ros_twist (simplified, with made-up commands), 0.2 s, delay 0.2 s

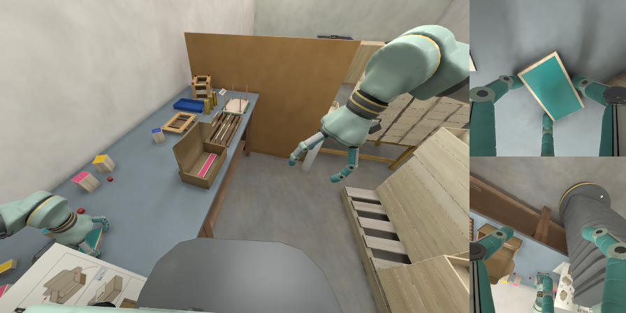R 400 -187 337, 1 26 -97, -97 22 5, 112, tips 0 -64 147, 55 32 147, -56 33 147. L 266 525 17, -2 6 -100, -27 96 6, 79, tips 0 49 147, 41 -24 146, -40 -23 147. Base. Head 3 45. Camera 106 5 635, 71 4 -71, 5 -100 0

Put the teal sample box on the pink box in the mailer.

right_twist: {linear: {x: 0.000, y: 0.000, z: 0.000}, angular: {x: 0.00, y: 0.00, z: 0.00}}
right_gripper: {position: 0.113}
right_thumb: {thumb_x: 0.000, thumb_y: 0.000, thumb_z: 0.000}
right_index: {index_x: 0.000, index_y: 0.000, index_z: 0.000}
right_middle: {middle_x: 0.000, middle_y: 0.000, middle_z: 0.000}
left_twist: {linear: {x: 0.000, y: 0.000, z: 0.000}, angular: {x: 0.00, y: 0.00, z: 0.00}}
left_gripper: {position: 0.050}
left_thumb: {thumb_x: 0.000, thumb_y: -0.058, thumb_z: -0.012}
left_index: {index_x: -0.072, index_y: 0.038, index_z: -0.015}
left_middle: {middle_x: 0.062, middle_y: 0.035, middle_z: -0.020}
cmd_vel: {linear: {x: 0.000, y: 0.000}, angular: {z: 0.00}}
head: {pan: 0.00, tilt: 0.00}
